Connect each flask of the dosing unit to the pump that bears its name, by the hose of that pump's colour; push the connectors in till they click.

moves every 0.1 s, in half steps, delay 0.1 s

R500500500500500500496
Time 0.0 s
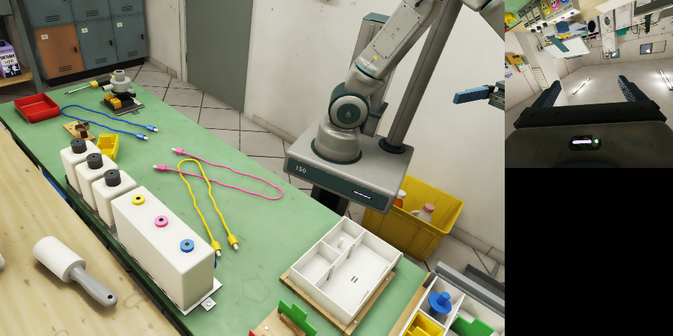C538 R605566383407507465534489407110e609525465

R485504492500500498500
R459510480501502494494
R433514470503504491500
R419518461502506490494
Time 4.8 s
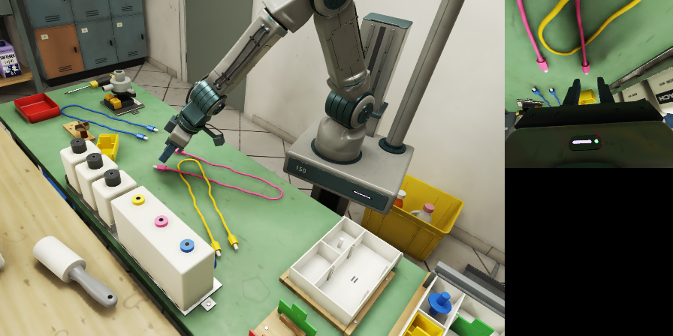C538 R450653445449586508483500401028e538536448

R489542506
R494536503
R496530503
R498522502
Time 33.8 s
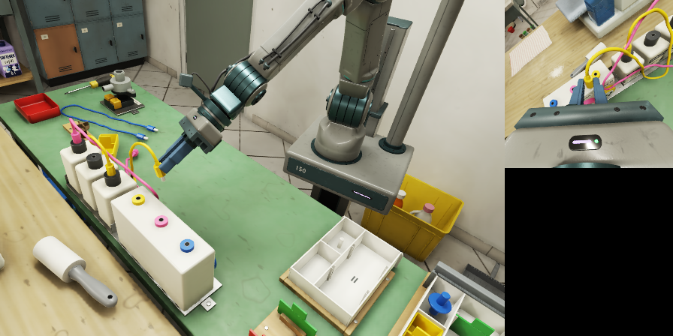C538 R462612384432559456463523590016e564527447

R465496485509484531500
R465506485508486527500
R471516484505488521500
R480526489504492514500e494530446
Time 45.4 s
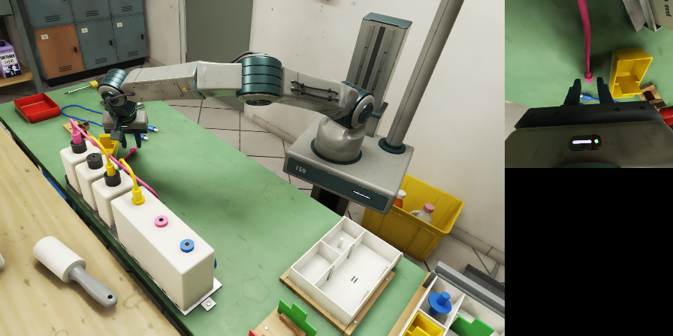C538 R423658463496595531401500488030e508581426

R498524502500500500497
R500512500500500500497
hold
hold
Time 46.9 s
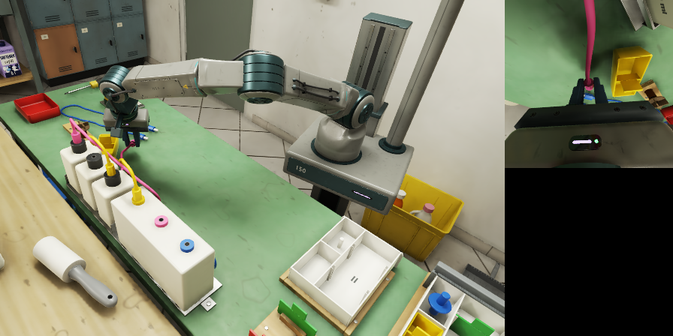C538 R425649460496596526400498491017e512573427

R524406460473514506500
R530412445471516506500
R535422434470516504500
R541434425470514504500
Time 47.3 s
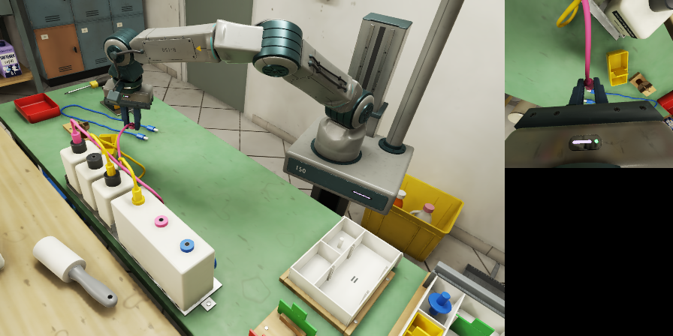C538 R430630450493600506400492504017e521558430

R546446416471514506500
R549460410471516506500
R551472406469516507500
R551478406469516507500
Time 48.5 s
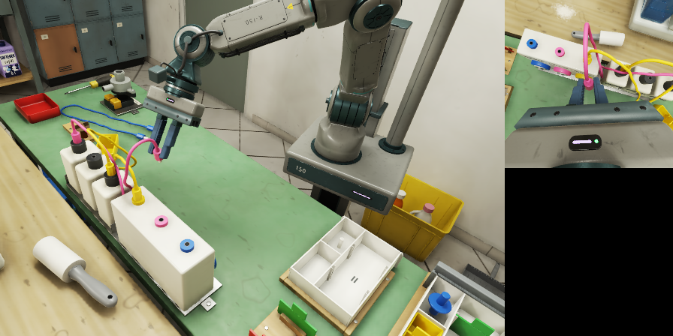C538 R462612390470581449410494543017e562534432

R521498400471514506500
R511508411477512506500
R504516429482508505500
R501524455490504501500
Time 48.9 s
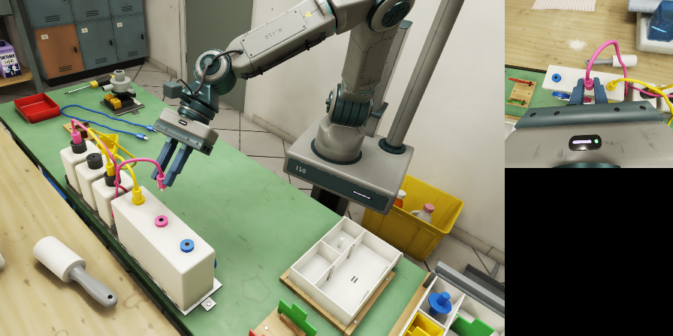C538 R466613370461568438415499553017e564535429

R499528480496502501500
R499524494
R500516498
R502508500
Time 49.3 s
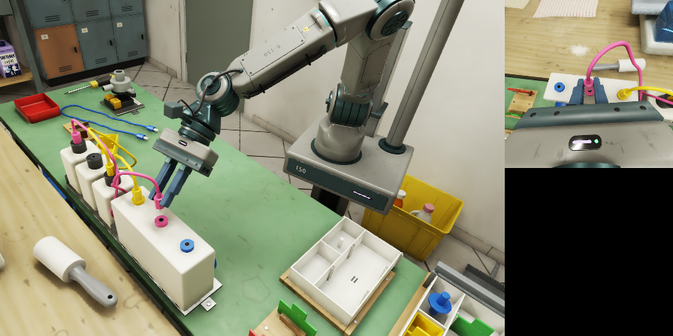C538 R466618365460566437416501554017e563538427

R500504502
hold
hold
R500500500
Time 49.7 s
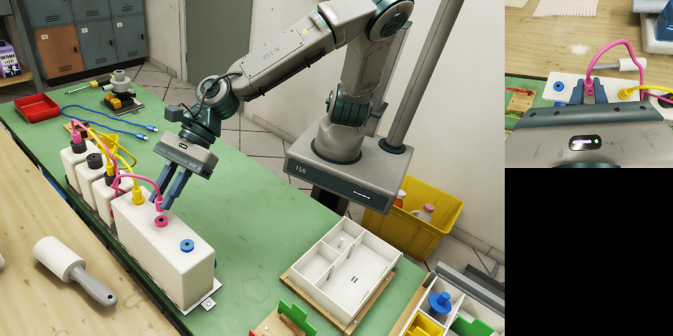C538 R466619366460566437416500554017e563538426

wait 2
R500506498
R500514498
R500518498
R500516500
R500516500
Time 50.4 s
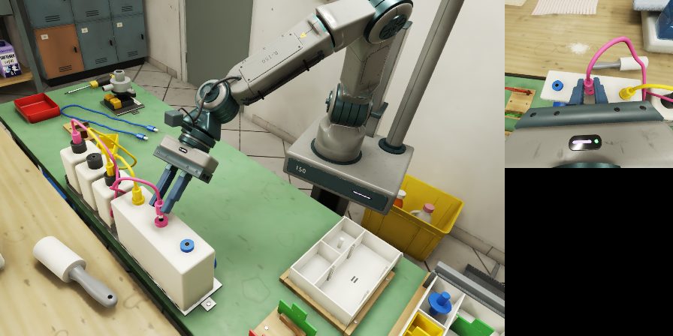C538 R466622365460566437416500554017e562539425

R500520500
R500526500
R502536500
R500544498502500498500
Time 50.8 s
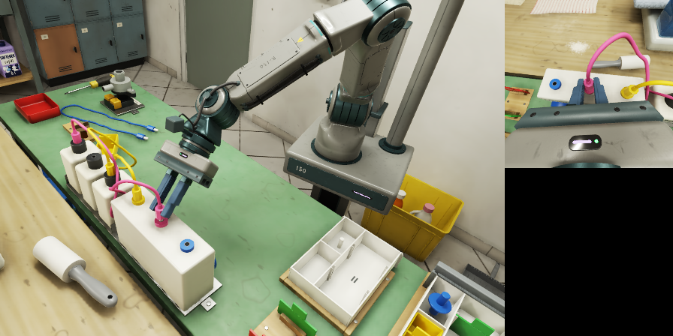C538 R466625365459565436416500554017e561540424

R500550498
R500554498
hold
R502532498
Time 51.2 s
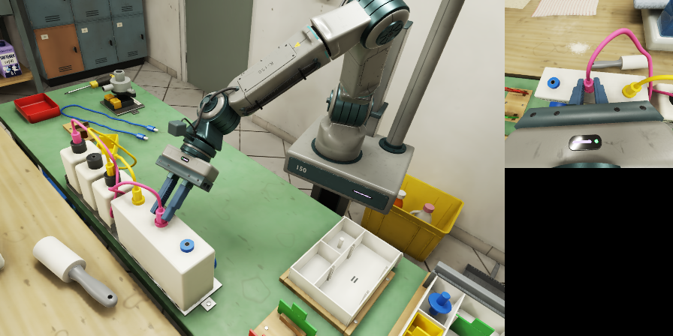C538 R466626365458563434416501554017e560541423

R502518498
R502506498
R500496498
R500492500
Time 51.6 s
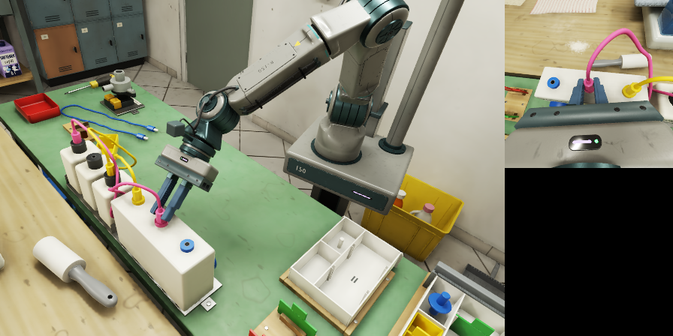C538 R466626365460566436416501554017e560540424

hold
hold
R500494500500500500515
R501494504
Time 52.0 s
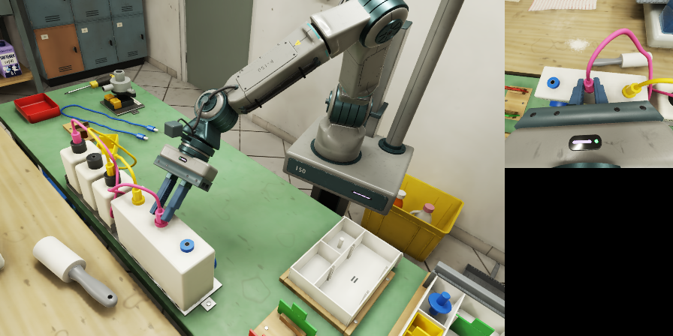C538 R466626365460567437416501554017e560540424

R511480519
R521466533498504502500
R529450544497516509500e548456553
R531446548496526513500e560454562
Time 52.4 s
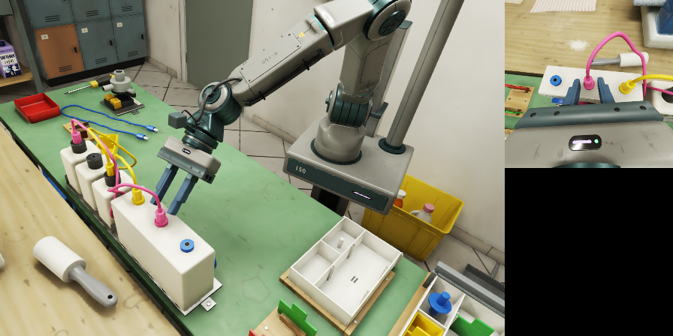C538 R468620370457565438417500556032e566534432

R532448550494532513500e561458568
R524450555494534513500e562468562
R520456564494536511500e565480545
R514464569495536509500e569490526
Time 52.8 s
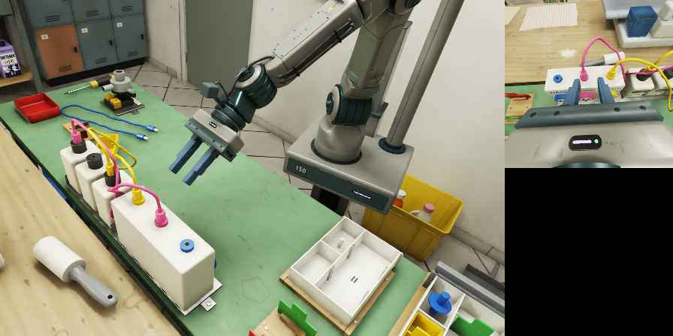C538 R474609382438558447433495574032e579526445

R502472579495536505500e565500504
R487480589495536505500
R471494593494538501500
R459506593495538497500
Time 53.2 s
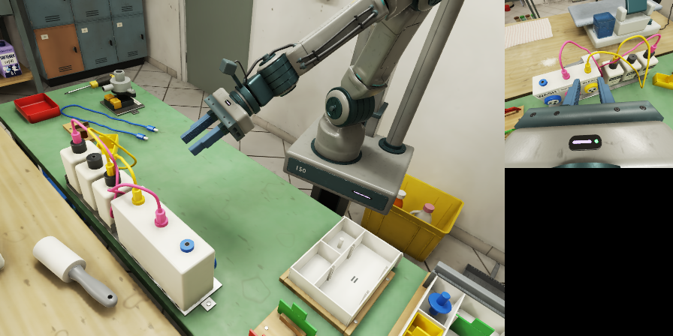C538 R474604400423553464456497590032e590527444

R449516594495536493500
R449522594495536491503
R449522594494534487500
R449522591493532481500
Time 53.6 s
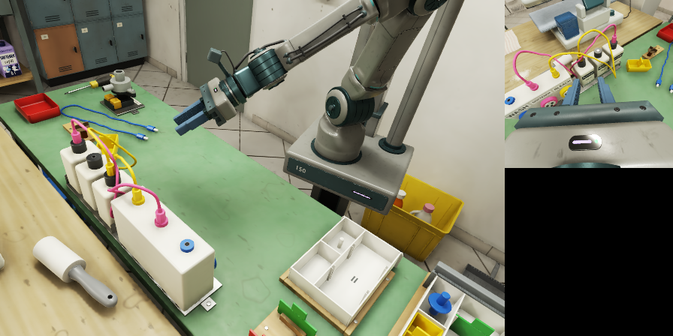C538 R464608420420557483482503598035e583527443

R455518579493526481500
R465514566495518482500
R472512555495516482500
R471510551495514482500e454496543
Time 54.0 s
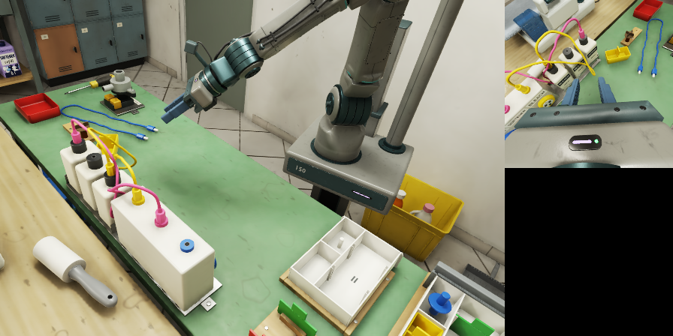C538 R455612436426567494500508600035e569524456

R473512547496512484500e460500528
R478514542496512484500e462502518
R475516546493512481500e461504512
R468524555492512475500e447512508
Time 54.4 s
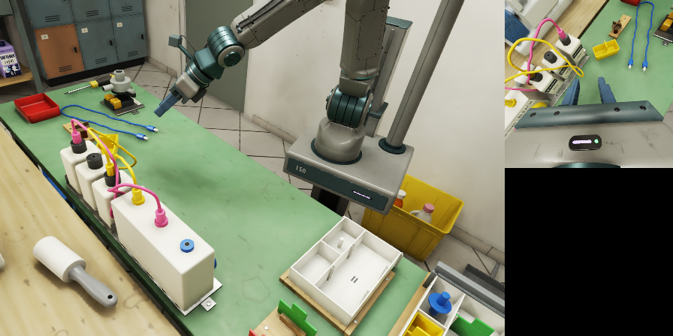C538 R449614445435576499511511599035e560524460

R463530564491514469500
R461534564489514467500
R462536560489512467500
R464536556489512465500
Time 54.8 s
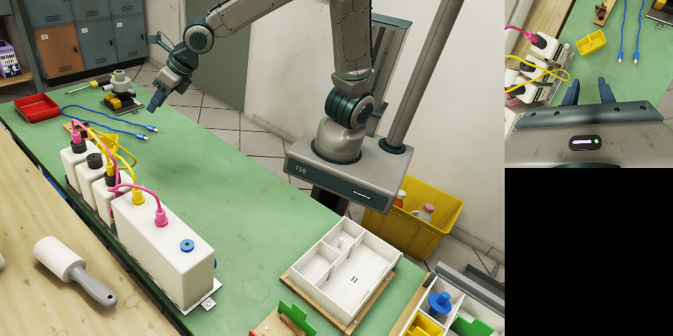C538 R442621458454589498524514596035e545529461

R465538552489510465500
R469540549489508465500
R470540545489508465500
R472540543489508465500
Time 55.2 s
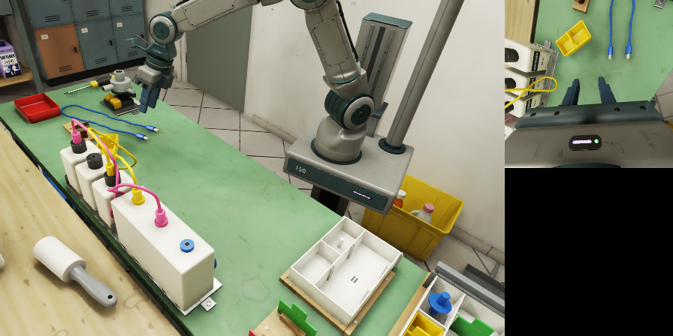C538 R434629469478597493534515593035e525539463

R473540538487506466500
R473540536487504466500
R475540534487504466500
R476540530487504466500
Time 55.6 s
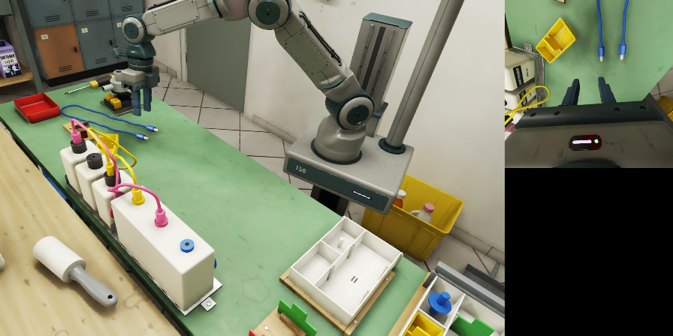C538 R428638477504599484542513590035e506556470

R478538528487504470500
R481536525490502475500
R485532522491502479500
R487526518494502487500
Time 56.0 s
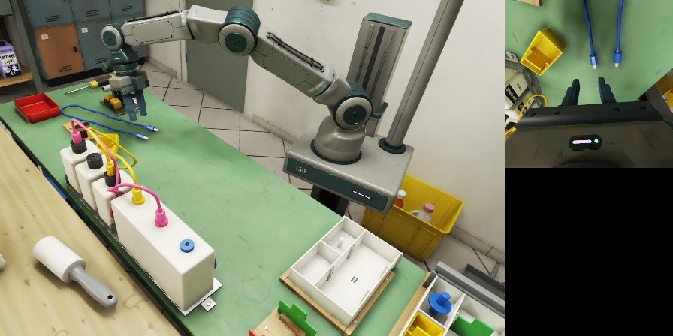C538 R424646483524594475546511588035e493578480

R488520514497500494500
R493512505
R498506502
hold
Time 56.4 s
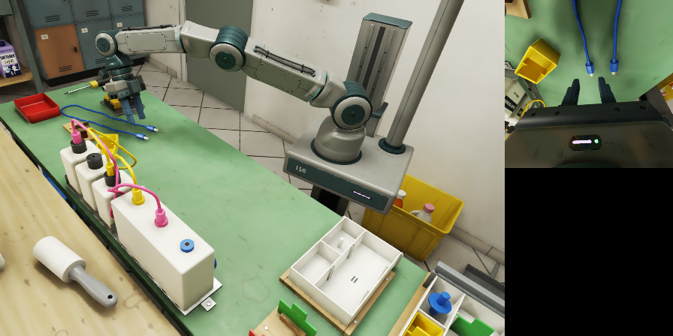C538 R421650485529592473547511588035e490585483

hold
R502504498502500500497
R505526495507502495500
R509548493511504490500
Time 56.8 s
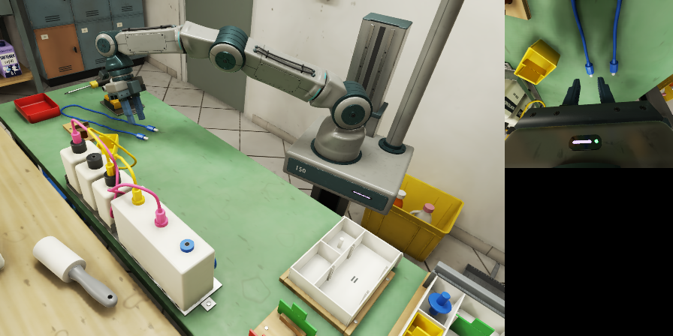C538 R422651485529592474547509588032e490585482

R507556495511502490500
R504546497507502493500
R502534498503502495500
R502526500
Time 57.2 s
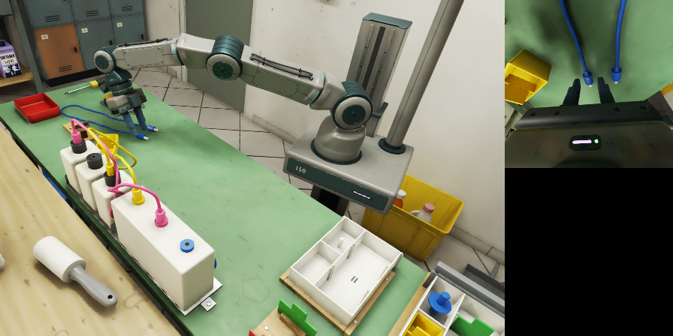C538 R423661484534592480549501587032e488592481

hold
R500504500
hold
R500500500500500500468
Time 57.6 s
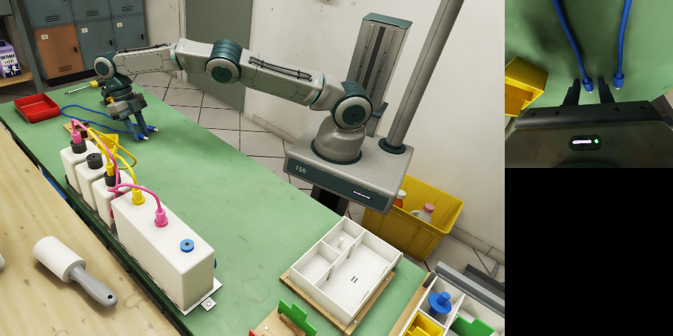C538 R423664484535592480550500587032e488593481

hold
hold
hold
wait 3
Re502496512
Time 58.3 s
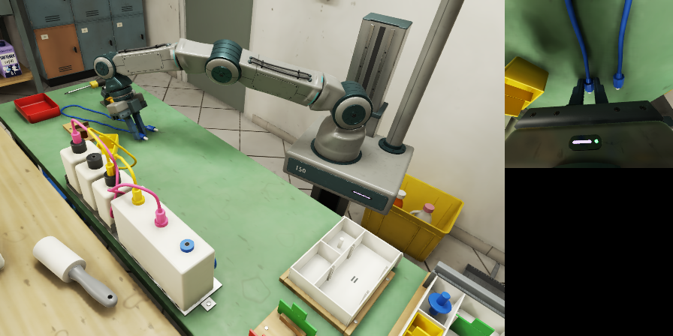C538 R423664484535592480550500587017e488593480

Re503494520
Re503494522
R500498502e503496522
Re503496522
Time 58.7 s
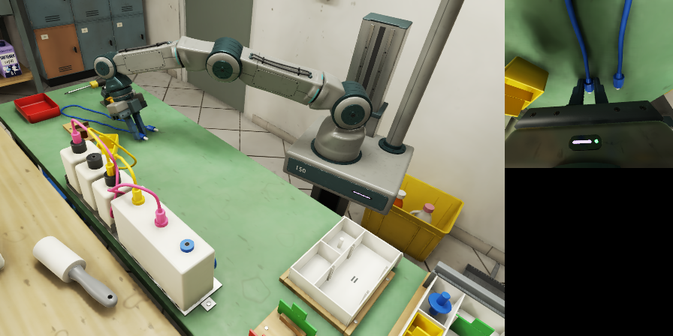C538 R423664484535592480549500587017e488592485

R500492500e505494519
R501470496500500502500e505478509
R503448491501498504500e514458498
R504438487500492514500
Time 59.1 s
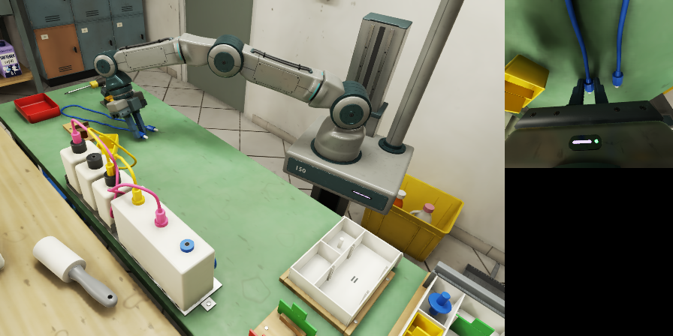C538 R423660483534592480549500587017e490587487

R504438487500488524500
R506438487500484530500
R506438487501484532500
R506440485501484532500
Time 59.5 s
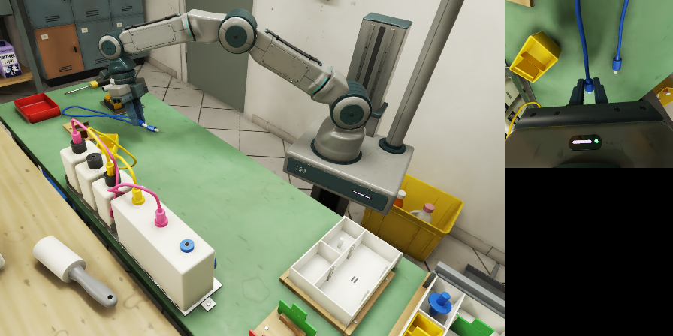C538 R424647481519597483540509591017e500565485

R505440481501484532500
R507442477501482532500
R510446472499482533500
R511450468499484533500
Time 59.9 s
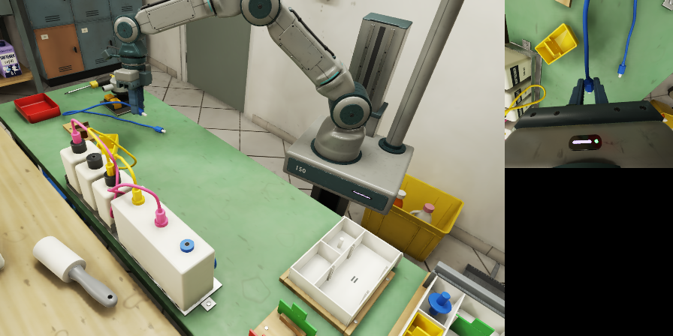C538 R426634476497599484524517596017e514548484

R513452464501484532500
R516456457501484532500
R517462453499482533500
R519470451499482533500
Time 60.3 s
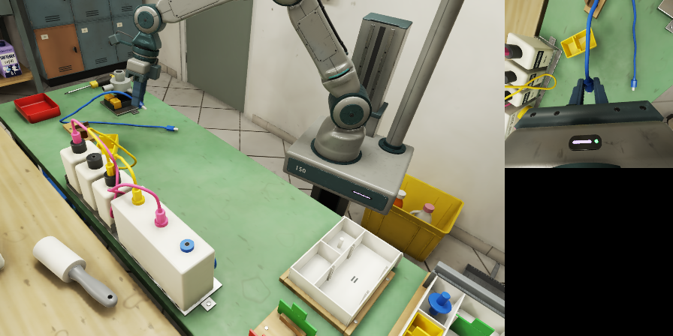C538 R429625468475595482508521597017e528536482

R518476447499484533500
R520480444501484532500
R520486444501484532500
R520490442498484531500
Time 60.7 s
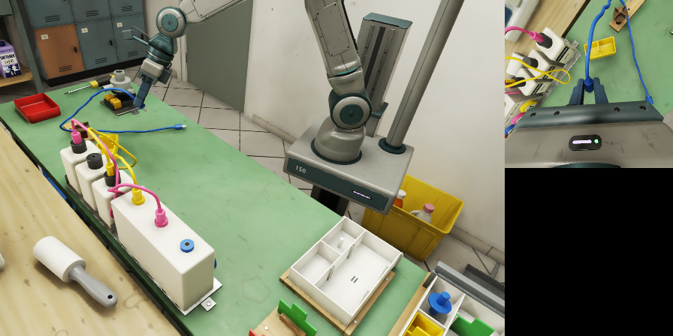C538 R433620457455586477490521597017e539530481

R520494442498482531500
R518496443499482533500
R518496443499484535500
R514496441499484533500
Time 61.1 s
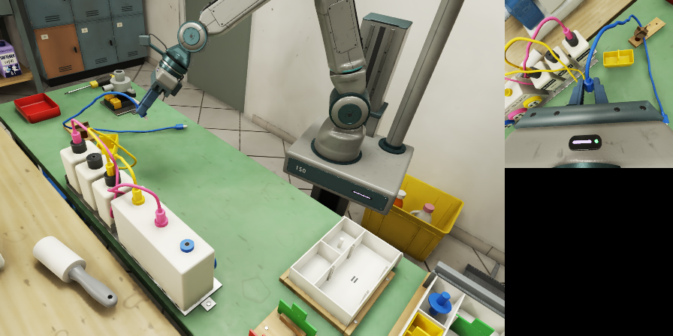C538 R437619444439574470474517595017e544528484

R507498440499484533500
R497498442499482533500
R489496441499482535500e454530543
R481496442499482535500e446536532
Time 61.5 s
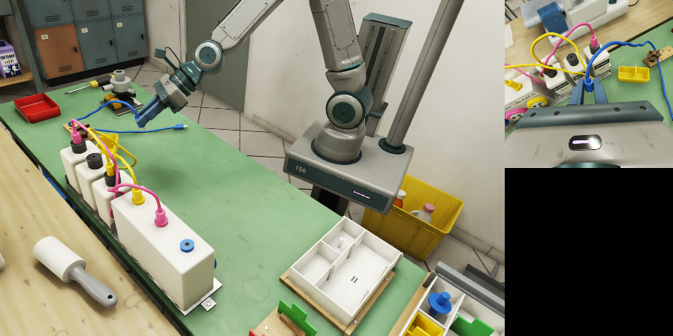C538 R438619432428558461459509591017e537532495

R473498441499484533500e437542526
R458500446498488525500e433546510
R446502447498492516500e434544494
R442504452e446536480
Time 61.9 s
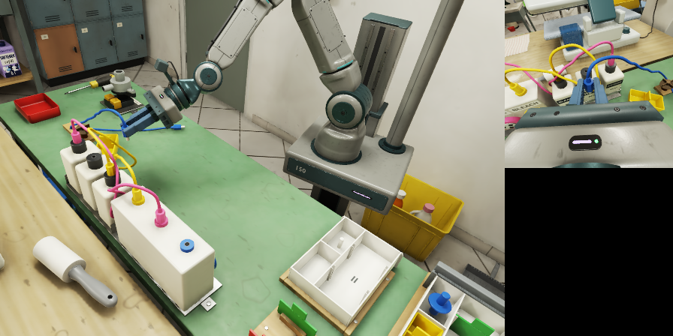C538 R431619420422542453448500586017e524541497

R446502464501498504500
R458502474
R469502480
R480500487
